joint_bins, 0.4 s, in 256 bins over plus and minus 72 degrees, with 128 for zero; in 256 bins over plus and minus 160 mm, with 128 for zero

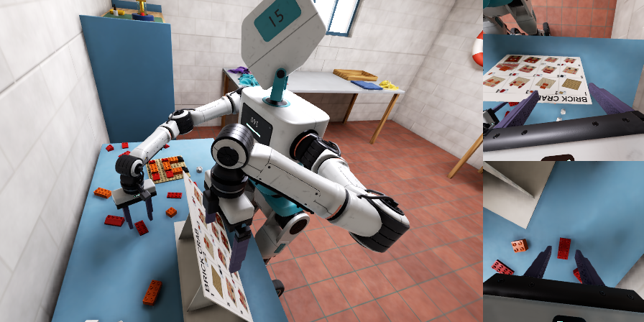R joints 76 0 -81 47 -106 87 -54, 572 -20 807, 0 0 -100, 98 18 0, 60. L joints 114 63 -89 101 -74 110 -139, 420 339 1070, 0 0 -100, 0 100 0, 128. Torso joints 333. Base. Camera 583 624 1533, -44 -68 -58, -88 47 12

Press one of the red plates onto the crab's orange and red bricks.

125 128 127 126 127 124 128 92 128 128 128 128 128 128 128 255 128 128 128 128
